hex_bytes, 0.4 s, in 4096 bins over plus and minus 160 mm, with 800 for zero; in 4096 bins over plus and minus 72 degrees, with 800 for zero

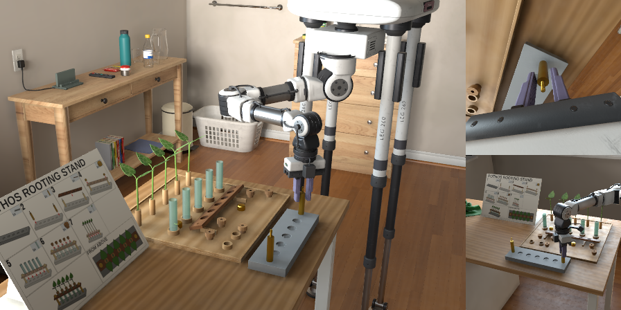R 218 689 1492, 0 100 0, 96 0 27, 25. Base. Camera 775, 1 35 94, 100 -2 0

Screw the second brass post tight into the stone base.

8008008007FE803251C56800800800
